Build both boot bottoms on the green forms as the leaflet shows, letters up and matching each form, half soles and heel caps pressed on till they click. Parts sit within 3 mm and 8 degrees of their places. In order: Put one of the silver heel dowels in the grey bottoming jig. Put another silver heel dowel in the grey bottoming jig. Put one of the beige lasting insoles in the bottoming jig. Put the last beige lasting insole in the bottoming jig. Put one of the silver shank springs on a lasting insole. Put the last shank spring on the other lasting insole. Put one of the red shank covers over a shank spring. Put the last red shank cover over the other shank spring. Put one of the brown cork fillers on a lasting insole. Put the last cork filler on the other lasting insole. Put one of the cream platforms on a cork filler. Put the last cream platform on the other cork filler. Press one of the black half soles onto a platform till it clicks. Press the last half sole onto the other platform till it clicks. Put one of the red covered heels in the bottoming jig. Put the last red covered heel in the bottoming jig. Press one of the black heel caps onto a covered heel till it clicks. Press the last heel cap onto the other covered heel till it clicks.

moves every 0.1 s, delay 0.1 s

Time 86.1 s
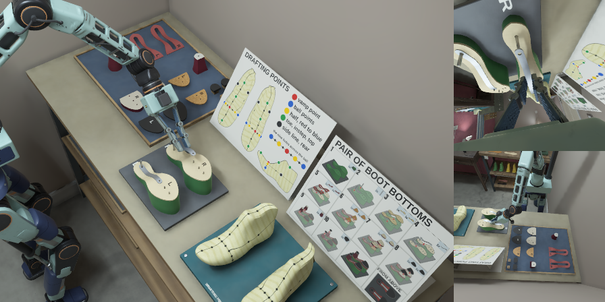C551 R469802499544567441580501561014e380692519

R500506500
R500506500
R500507500
R500509500
R500510500
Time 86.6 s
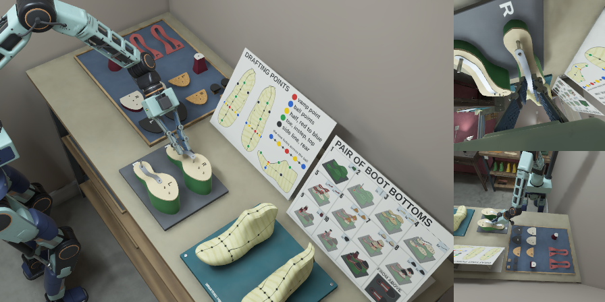C551 R469806499544567441580501560014e382694520

R500509500
R500507500
R500505500
R500505500
R500506500
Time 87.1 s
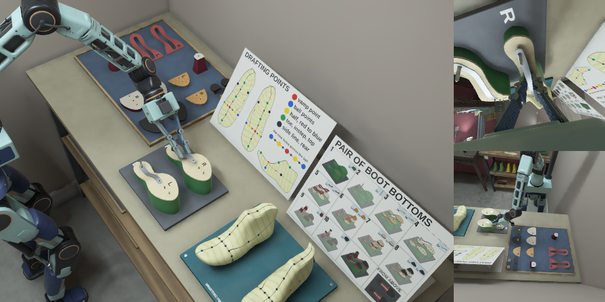C551 R469810499544567440580501560014e384697521

hold
R500502500
hold
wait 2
R500501499500500500510
R500500499
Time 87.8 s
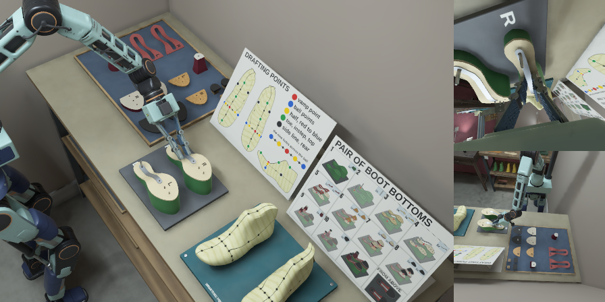C551 R469812499544567441580501560014e384698522

hold
R501500499
hold
hold
R500493500
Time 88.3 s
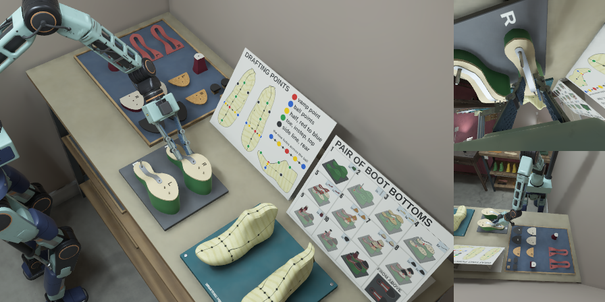C551 R469812499544567441580501560024e384697521

R500486503500498500500
R496484513501492501500
R492488524502486502500
R490491530502483503500
R490494531502482504500
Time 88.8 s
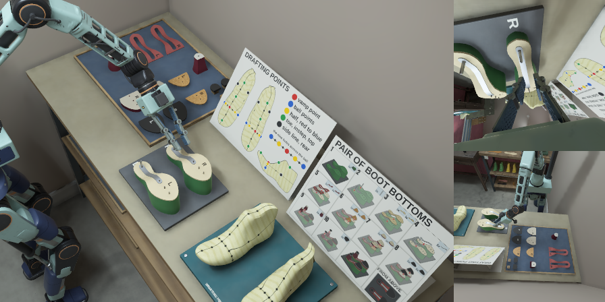C551 R467805506551569449570501571024e379691520

R490496531502482504500
R490497532502482503500
R490497532503482503500
R489498533503482504500
R489498532502482503500
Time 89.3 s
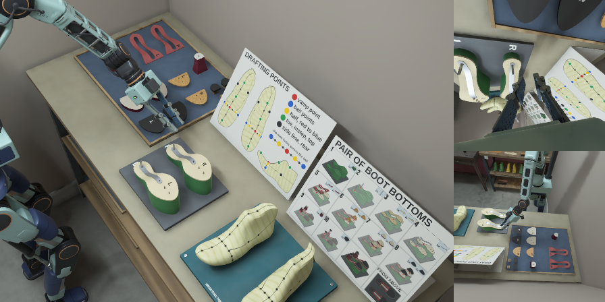C551 R461803523560575471542502591024e371683519

R489499533503482503540
R489499533503482504540
R489498533503482503540
R489499533503482503534
R489499534503482503500
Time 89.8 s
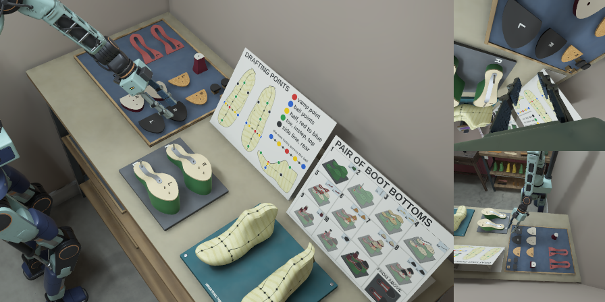C551 R455803541561579495509499600052e365678517

R489499534502482503500
R488500535502481503500
R488500535503481503500
R488500534503482503500
R489501533502482503500e494501517
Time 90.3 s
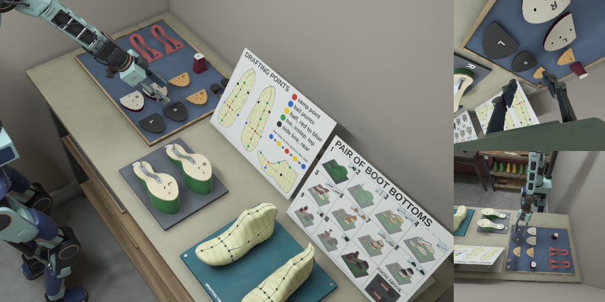C551 R448802560554582519475494597067e363677517

R489501534502482502500e491502527
R488500535502481502500e493503522
R488500533502482502500e500504512
R488500532501482502500e505505505
R489500534501481502500
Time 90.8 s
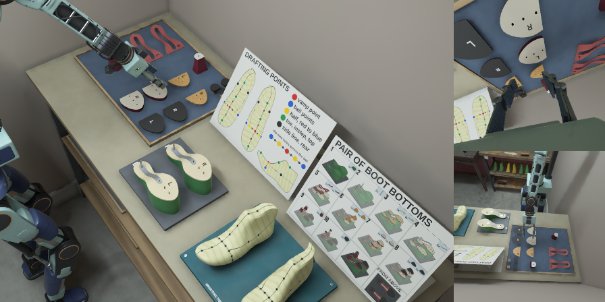C551 R442803578541583538445490583067e361678526

R489501533501482502500
R488501533501482502500
R488501533501481501500
R488502532501481501500
R489502532501481501500
